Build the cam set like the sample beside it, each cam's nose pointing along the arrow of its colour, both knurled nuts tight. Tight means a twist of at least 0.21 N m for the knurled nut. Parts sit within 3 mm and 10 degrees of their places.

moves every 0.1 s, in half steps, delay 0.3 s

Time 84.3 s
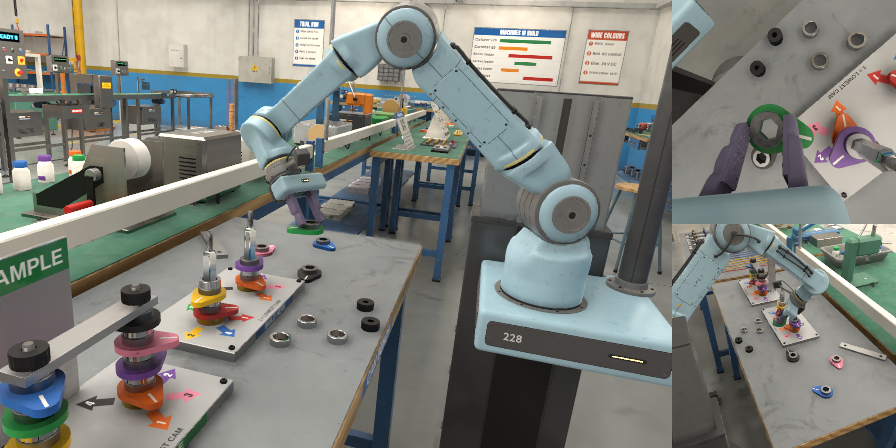C516 R490565479543577453426500432035e528480475

R418466422500570500500
R420472422500570500500
R427480429500562502500
R438488439500554502500
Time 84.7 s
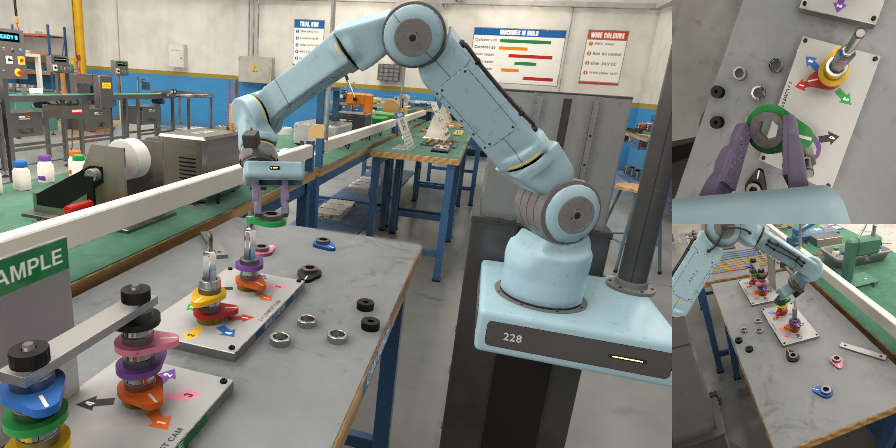C516 R469556459511577437401500484035e530479464

R454496453500542500500
R472502470500528500500
R486504488
hold
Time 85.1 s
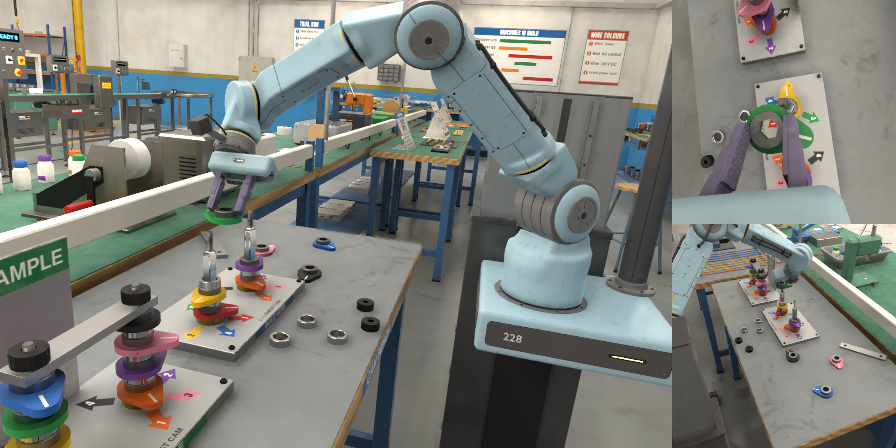C516 R454551443481577439405500530035e533479450

hold
hold
R502520502
R504540503
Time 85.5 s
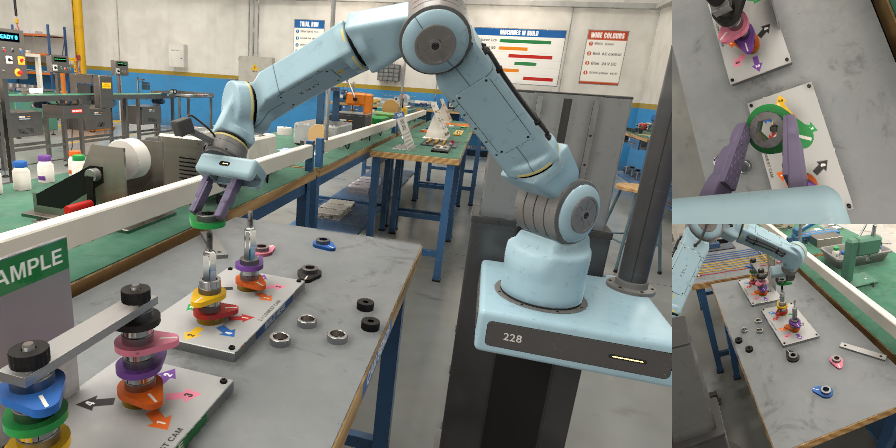C516 R450552440473577441409500542035e533480445

R502548502
R500538502
R502524500
R500508500
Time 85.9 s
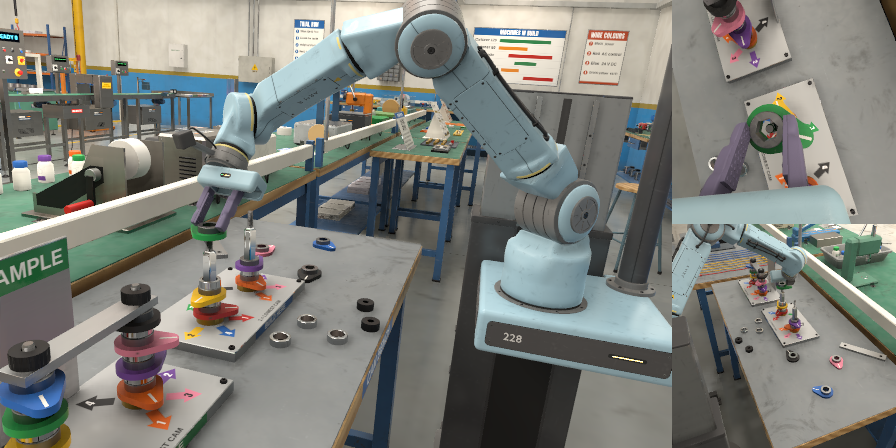C516 R450558440473577441409500541035e532482445

hold
hold
R502502500
R502504500
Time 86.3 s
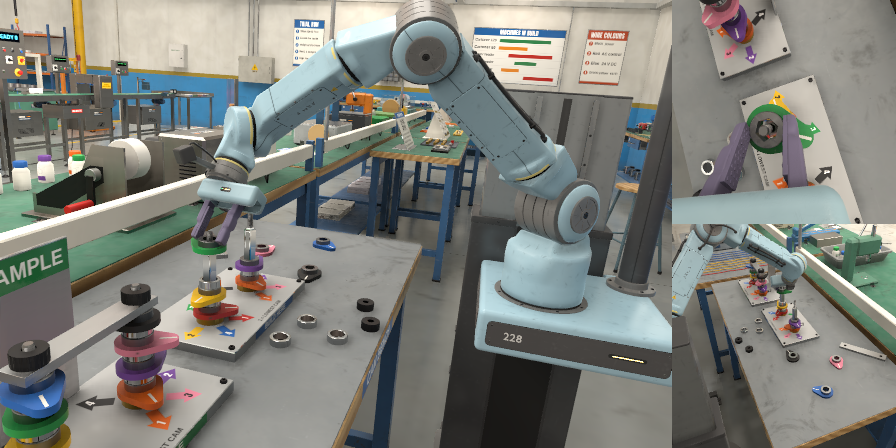C516 R450562440473577441409500541035e530484445

R500510500
R500516500
R500520500
R500522500
